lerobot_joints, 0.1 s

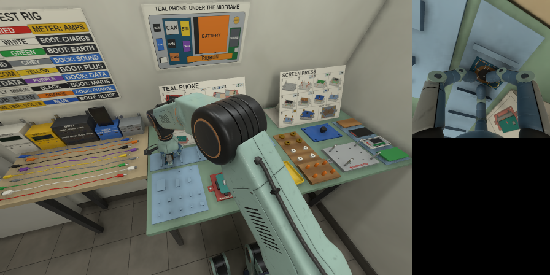R joints -24 37 76 -6 57 33, 523 243 807, 0 0 -100, 99 -10 0, 19, tips 0 -18 133, 15 9 132, -15 9 132. Torso joints 145. Base. Head -14 46. Camera 62 190 1396, 68 -17 -72, -25 -97 0
{"j1.pos": -24.4, "j2.pos": 36.8, "j3.pos": 76.0, "j4.pos": -5.6, "j5.pos": 57.0, "j6.pos": 32.8, "grip.pos": 14, "thumb_x.pos": 0.0, "thumb_y.pos": -17.6, "thumb_z.pos": 132.6, "index_x.pos": 15.3, "index_y.pos": 8.9, "index_z.pos": 132.4, "middle_x.pos": -15.2, "middle_y.pos": 8.7, "middle_z.pos": 132.4, "t1.pos": 144.5, "forward.pos": 0.0, "left.pos": 0.0, "turn_left.pos": 0.0, "pan.pos": -14.2, "tilt.pos": 45.7}

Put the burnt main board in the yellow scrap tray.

{"j1.pos": -24.4, "j2.pos": 37.0, "j3.pos": 76.1, "j4.pos": -5.6, "j5.pos": 56.6, "j6.pos": 32.7, "grip.pos": 14, "thumb_x.pos": 0.0, "thumb_y.pos": -17.2, "thumb_z.pos": 132.7, "index_x.pos": 15.5, "index_y.pos": 9.1, "index_z.pos": 132.6, "middle_x.pos": -14.8, "middle_y.pos": 9.2, "middle_z.pos": 132.7, "t1.pos": 144.5, "forward.pos": 0.0, "left.pos": 0.0, "turn_left.pos": 0.0, "pan.pos": -14.3, "tilt.pos": 45.7}
